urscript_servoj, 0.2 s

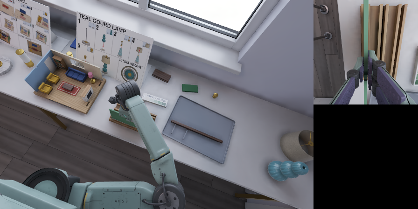R joints 77 102 -74 124 -71 97 -41, 592 -86 127, 0 0 -100, 100 0 0, 5. Torso joints 579. Base. Camera 322 -220 911, 44 4 -90, 34 -93 12
servoj([1.3506, 1.7769, -1.2865, 2.1648, -1.2401, 1.6884, -0.7105])
rq_move(244)
set_torso([0.579])
set_base([0.000, 0.000, 0.0000])

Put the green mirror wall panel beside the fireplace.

servoj([1.3499, 1.7878, -1.2679, 2.1552, -1.2218, 1.6996, -0.7125])
rq_move(255)
